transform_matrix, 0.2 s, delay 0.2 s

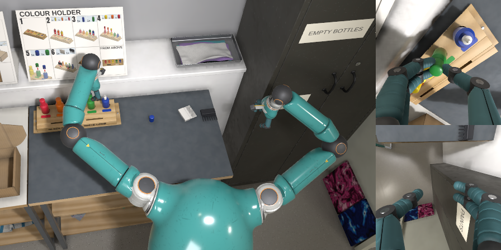R 451 -220 222, 25 6 -97, 94 22 25, 53, tips 0 -36 145, 12 34 147, -12 34 147. L 560 503 113, 3 11 -99, -58 -81 -11, 10, tips 0 13 143, 12 -13 145, -12 -15 146. Base. Camera -494 199 1526, 56 -8 -83, 3 -99 11
right matrix: -0.227 0.942 0.247 0.451 0.974 0.218 0.063 -0.220 0.006 0.255 -0.967 0.222; gripper: 0.053; thumb: 0.000 -0.036 0.145; index: 0.012 0.034 0.147; middle: -0.012 0.034 0.147
left matrix: 0.812 -0.583 0.031 0.560 -0.583 -0.806 0.108 0.503 -0.038 -0.105 -0.994 0.113; gripper: 0.010; thumb: 0.000 0.013 0.143; index: 0.012 -0.013 0.145; middle: -0.012 -0.015 0.146
base: 0.000 0.000 0.000

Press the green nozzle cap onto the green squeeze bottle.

right thumb: 0.000 -0.035 0.145
left matrix: 0.811 -0.584 0.031 0.560 -0.583 -0.805 0.108 0.503 -0.038 -0.106 -0.994 0.119; gripper: 0.000; thumb: 0.000 -0.013 0.129; index: 0.012 0.007 0.136; middle: -0.012 0.008 0.135
